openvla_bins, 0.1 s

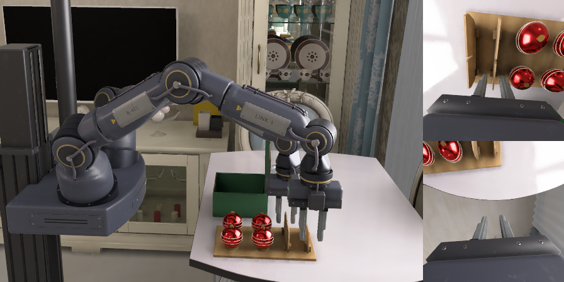R 220 205 1140, -1 96 29, 100 3 -6, 27. L 203 211 1414, -1 96 29, -100 -3 6, 27. Base. Camera 1413, 1 -96 -29

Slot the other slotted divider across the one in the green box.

128 128 128 128 128 128 63 128 128 128 129 128 128 1 128 128 128
